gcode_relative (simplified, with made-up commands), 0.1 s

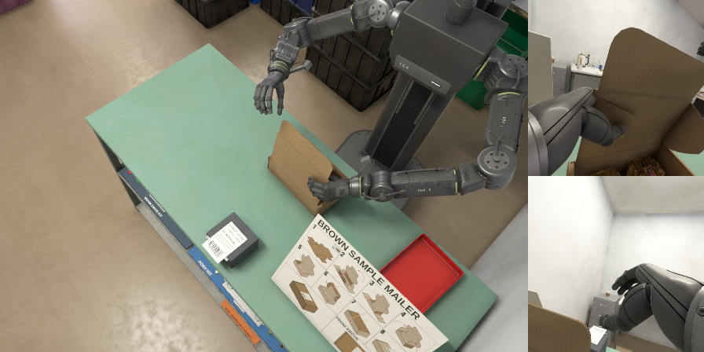R 585 -247 1124, 62 58 -52, 72 -16 68, 44, tips 13 11 104, 18 67 105, 3 68 105, -11 68 102, -23 69 91. L 608 -66 966, -8 -87 -49, -97 19 -18, 4, tips 14 -32 103, 17 -49 105, 5 -49 104, -10 -48 102, -23 -48 92. Base. Camera 1203 162 2084, -40 -27 -88, -63 78 4

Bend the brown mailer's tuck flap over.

T1 G91 G1 X2.3 Y15.6 Z6.1 A-1.7 B-3.4 C-0.4 S43.6
T2 G91 G1 X0.0 Y0.0 Z0.0 A0.0 B0.0 C0.0 S0.0
